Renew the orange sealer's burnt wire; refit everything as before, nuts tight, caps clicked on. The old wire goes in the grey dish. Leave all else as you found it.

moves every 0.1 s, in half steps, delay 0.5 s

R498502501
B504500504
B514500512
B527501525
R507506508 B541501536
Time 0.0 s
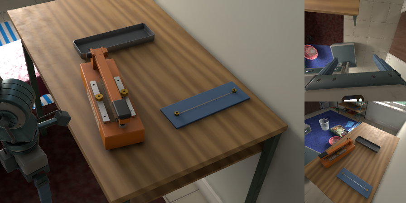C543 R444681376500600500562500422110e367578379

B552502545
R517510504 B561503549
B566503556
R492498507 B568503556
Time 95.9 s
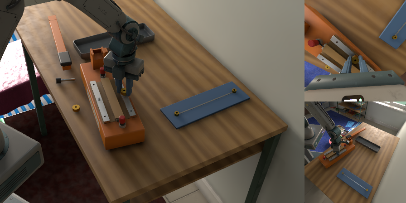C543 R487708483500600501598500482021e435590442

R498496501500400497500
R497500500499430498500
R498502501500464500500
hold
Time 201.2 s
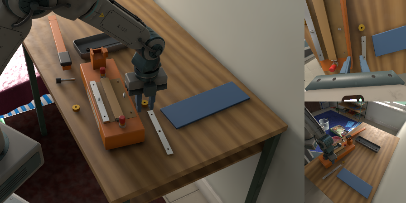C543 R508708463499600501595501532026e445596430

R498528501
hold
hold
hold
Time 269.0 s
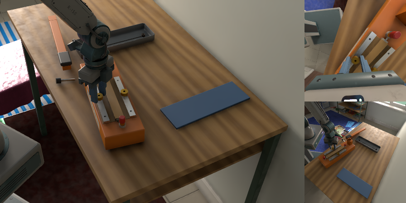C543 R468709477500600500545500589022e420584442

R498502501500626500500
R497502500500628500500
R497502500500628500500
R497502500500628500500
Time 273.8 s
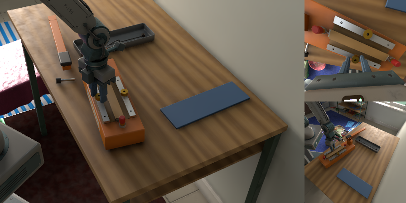C543 R468709477500600499587500450031e417584448

R498502501498392501500
R498502501498414501469
R497502503500448500500
R497502503500478500500
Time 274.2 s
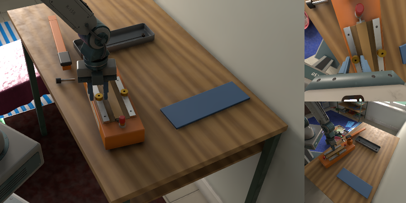C543 R468709477501600500588500547031e419584444

hold
R497502503500504500500
R497502503500540500500
R497502503500588500500
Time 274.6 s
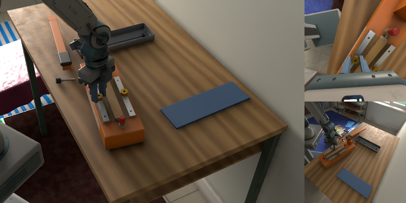C543 R468709477500600499547501588022e421584442

R497502503500620500500
R498502501502628499500
R497502500502628499500
R497502500500628500500
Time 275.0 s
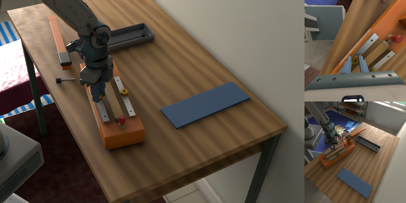C543 R468709477500600499551501586022e421584442

R496502501500628500500
R496502501500628500500
R496502501500628500500
R496502501500628500500
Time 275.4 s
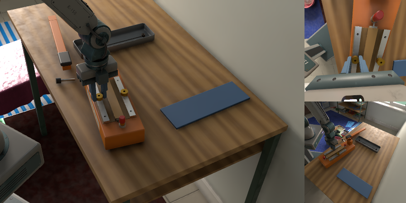C543 R468709477500600500596500529022e418584445

R496502501500628500500
R496502501500628500500
R496502501500628500500
R496502501500628500500
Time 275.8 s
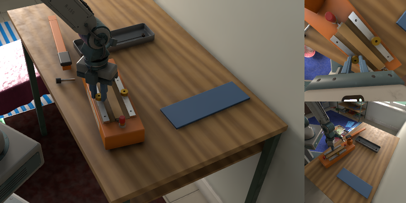C543 R468709477500600500576500434022e416584449

R496502501500628500500
R494502502502628499500
R494502502502628499500
R496502501502628499500
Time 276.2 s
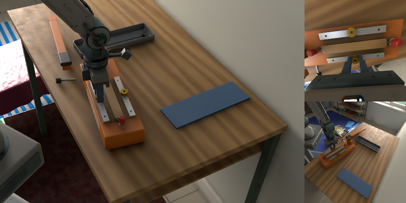C543 R468709477500600499496499400022e414584452

R497502503502628499500e502506517
R497502503502626499500
R497502503502610499500
R497502503500586500500
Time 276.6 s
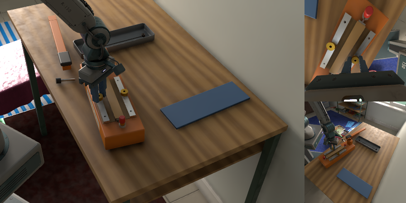C543 R468709476500600499420500440022e412585456

R497502503499552498500
R497502503499522498500
hold
hold
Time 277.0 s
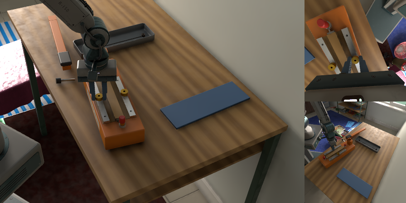C543 R468709476500600500401500513022e409585460

R497502503500498500510
R497502503500498500509
hold
hold
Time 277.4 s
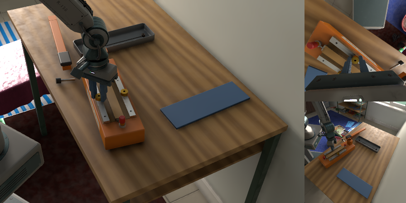C543 R468709477500600500410500544022e408586462

R498502501499482498500
R498502501499436498500
R498500501498394501500
R498500501498376501500
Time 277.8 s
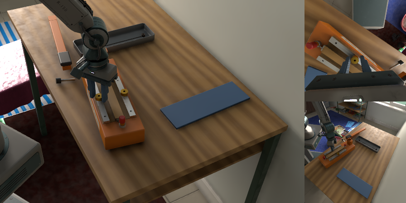C543 R468709477500600500410500543031e409586462

R498500501498374501500
R497502503500372500500
R498502501500372500500
R498502501498372501500
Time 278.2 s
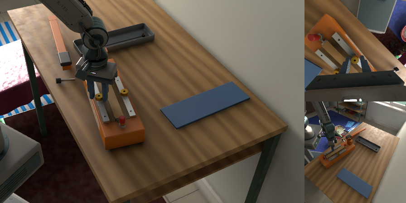C543 R468709477500600499400500506031e410585459

R497500503498372501500
R497500503498372501500
R498502501500372500500
R498502501498374501500
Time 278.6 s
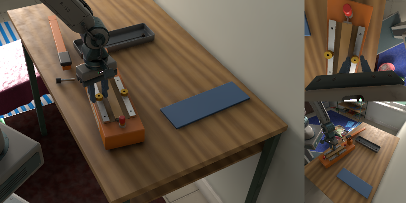C543 R468709477501600500442500419031e413584455

R497502503498374501500
R497502503498372501500
R498502501500372500500
R498502501500372500500
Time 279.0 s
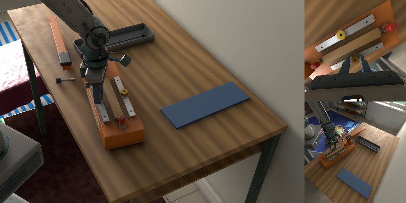C543 R468709477500600500527500404031e415584451

R498502501500372500500
R497502503498372501500
R498502501498372501500
R498502501500372500500
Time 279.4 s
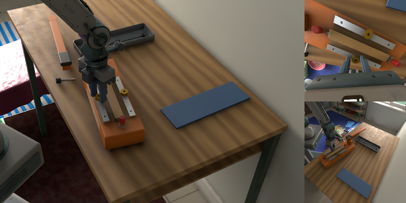C543 R468709477500600499587500450031e417584448

R498502501500382500500
R497502503500402500500
R498502504500430500469
R498502501500464500500
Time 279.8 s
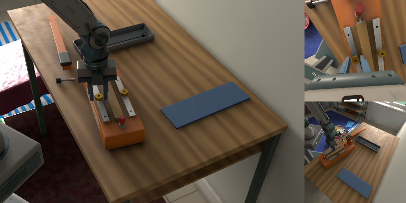C543 R468709477500600499593501537031e419584445

R498502501
hold
R498502501500520500500
R498502501500564500500
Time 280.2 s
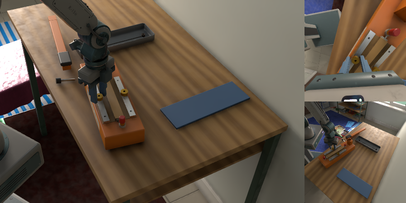C543 R468709477500600499545501589022e421584442

R498502501500606500500
R498502501499624498500
R498502501499628498500
R497502500499628498500
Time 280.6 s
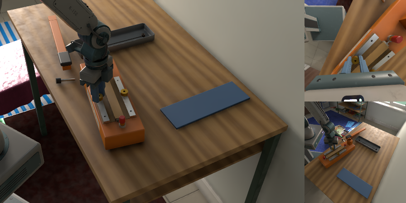C543 R468709477500600499551501586022e421584442

R497502500502628499500
R497502500502628499500
R496502498500628500500
R494502500498628501500
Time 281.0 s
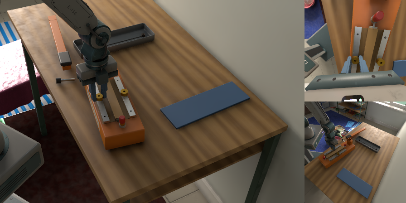C543 R468709477500600499596500529022e419584445

R494502500500628500500
R494502500500628500500
R494502500500628500500
R493502501501628502500
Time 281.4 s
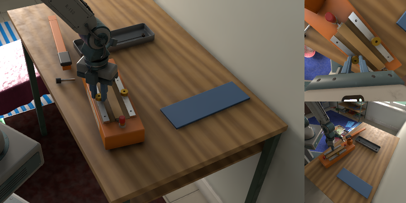C543 R469709477500600500582500443022e417584448

R493502501501628502500
R494502502500628500500
R494502502500628500500
R494502502502628499500
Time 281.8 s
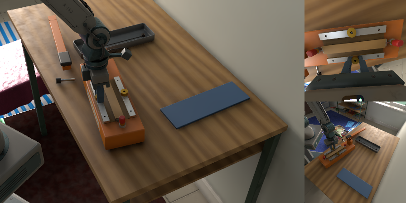C543 R469709477501600500507500400022e414584452

R495502504502628499500
R495502504502628499500
R495502504502620499500
R495502504502598499500
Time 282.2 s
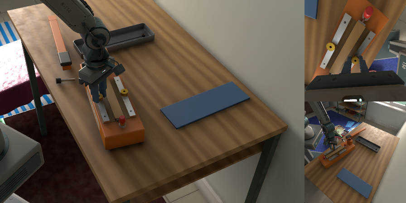C543 R469709476500600499427500432022e412585456

R498502504502570499500
R498502504500536500500
hold
hold
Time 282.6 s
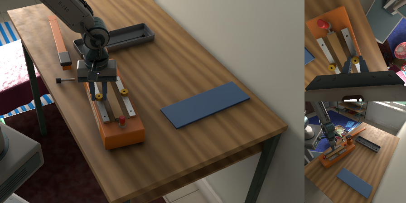C543 R468709476500600499401500513022e409585460

R498502504500500500510
R498502504500500500509
R497502503499496498500
R497502503499466498500
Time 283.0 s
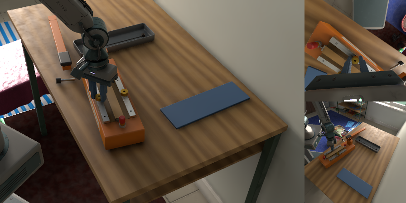C543 R468709476500600499410500544022e408586463

R497502503500428500500
R498500501500404500500
R498500501500398500500
R497500500498398501500
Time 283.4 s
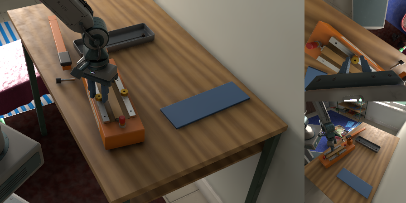C543 R468709477500600499410500543031e408586463

R498502501498398501500
R498502501498398501500
R497502503500398500500
R497502503500396500500
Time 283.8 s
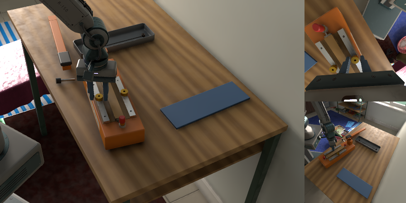C543 R468709477501600500401501486031e410585459

R498502501498396501500
R498500501498398501500
R498500501500400500500
R497500503500412500500
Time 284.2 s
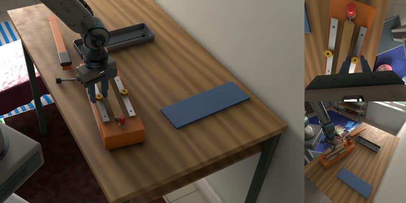C543 R468710477500600499434500425031e412585455

R497502503498430501500
R498502501498458501500
R498502501
hold
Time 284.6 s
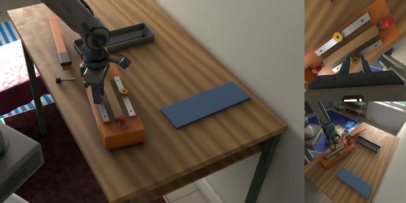C543 R468709477500600500500500400031e414584452

R497502503500500500469
hold
hold
hold
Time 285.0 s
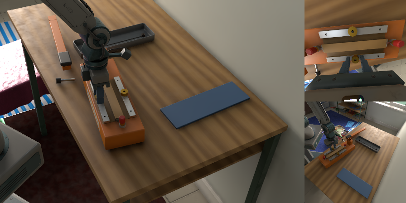C543 R468709476500600499533500406031e415584451

R497502503500504500500
R497502503500538500500
R497502503502580499500
R498502501502608499500
R498502501502616499500
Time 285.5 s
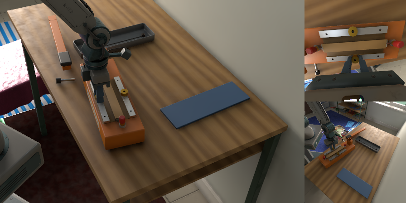C543 R468709477500600499533499406022e415584451

R498502501500618500500
R498502501500618500500
R498502501502610499500
R498502501499598498500
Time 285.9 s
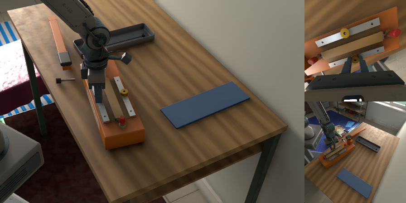C543 R468709477500600500478500402022e414584453

R497502500499584498500
R497502500499576498500e505504509
R497502500502568499500
R497502500502562499500
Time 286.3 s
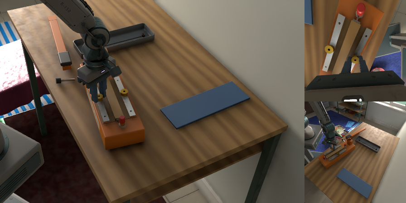C543 R468709477500600500415500447022e412585456

R497502500499560498500
R497502500499560498500
R497502500499560498500
R497502500499558498500
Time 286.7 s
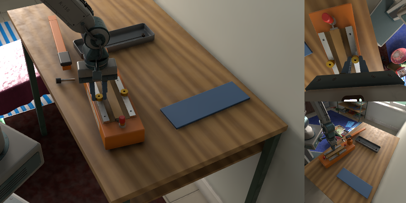C543 R468709477500600500400500491022e411585458

R497502500499548498500
R497502500499534498500
R498500501500494500500
hold
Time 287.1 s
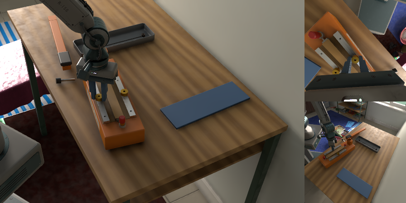C543 R468709477500600500405500532022e409586461

hold
hold
hold
R498500501500498500513
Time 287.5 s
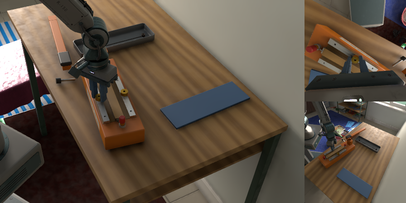C543 R468709477500600500413500550022e408586462

hold
hold
R497502503
hold
hold
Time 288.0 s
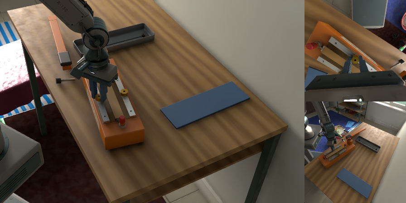C543 R468709477500600500411500545023e409586462

R497500503
R496492501
R497478500499500498513
R498458501499498498500
R497442505500494500500
R489444518500490500500
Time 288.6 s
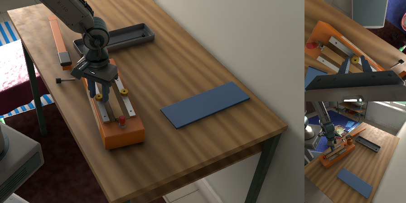C543 R468709477500600500410500545035e409586462

R479456534500490500500
R466474561500486500500
R456486583500482500500
R444494601498476501500
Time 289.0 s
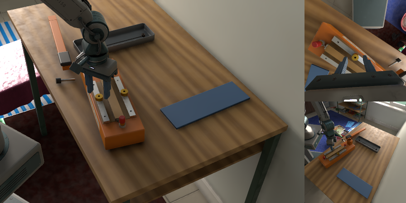C543 R468702477500600500410500543048e405583456

R436496613498472501500
R433494619500470500500
R433494619500470500500
R433494619500468500500
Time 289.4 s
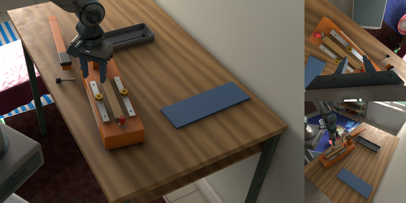C543 R463695487500600500406500534048e401582454

R433494619500468500500
R435494620502468499500
R436494619500468500500
R438496617500470500500
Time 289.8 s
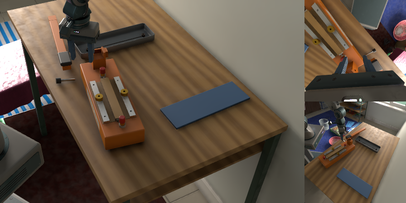C543 R449693513500600499401500512048e397584462

R441496615501472502500
R449498603501476502500
R458500589501482502500
R469508572501486502500
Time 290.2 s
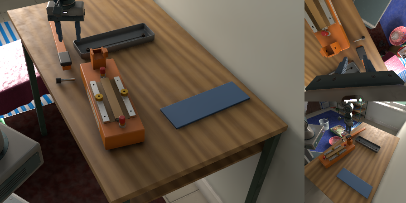C543 R435691537501600499401501489048e393589473

R483516554501490502500
R489532533500492500500
R492544518500492500500
R495542507
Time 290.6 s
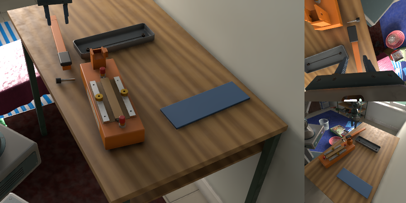C543 R424690556501600500404501474048e391596485

R500530503
R501516502
R501508502
hold
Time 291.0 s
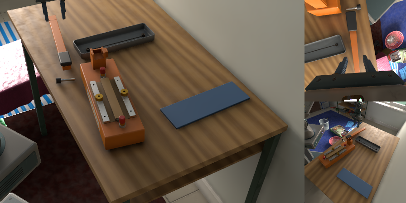C543 R422695562500600500405500468048e391601491

hold
hold
hold
R503502503
